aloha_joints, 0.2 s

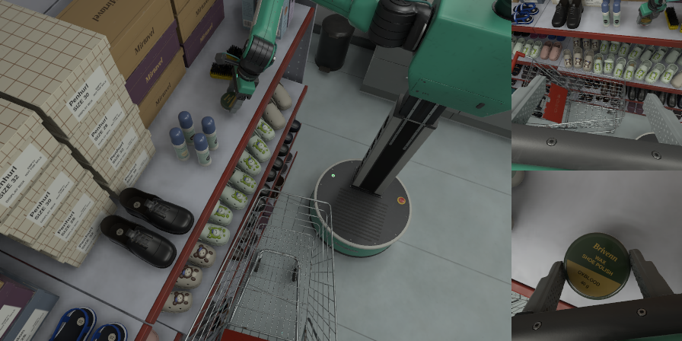R joints 101 114 -103 126 -118 82 73, 340 -635 1255, 21 -34 -91, -85 -52 0, 72. L joints 96 26 -34 121 -81 89 13, 385 13 1678, 28 -76 -58, -95 -14 -27, 110. Torso joints 923. Camera 980 -289 2141, -43 -17 -89, -39 92 1
[1.683, 0.456, -0.597, 2.115, -1.409, 1.550, 0.227, 1.00, 1.760, 1.993, -1.805, 2.205, -2.067, 1.432, 1.270, 0.65, 0.923]

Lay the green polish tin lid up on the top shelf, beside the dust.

[1.681, 0.457, -0.597, 2.116, -1.410, 1.550, 0.226, 1.00, 1.750, 2.025, -1.842, 2.161, -2.092, 1.365, 1.222, 0.60, 0.923]
